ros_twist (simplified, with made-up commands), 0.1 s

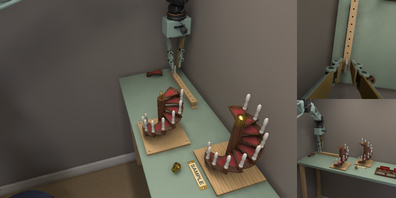R 1064 291 102, 0 0 -100, -100 1 0, 26. Base. Camera 696 -617 652, 17 76 -63, 96 -27 -7

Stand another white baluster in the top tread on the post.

twist: {linear: {x: 0.001, y: 0.000, z: -0.066}, angular: {x: 0.00, y: 0.00, z: 0.00}}
gripper: {position: 0.026}
cmd_vel: {linear: {x: 0.000, y: 0.000}, angular: {z: 0.00}}
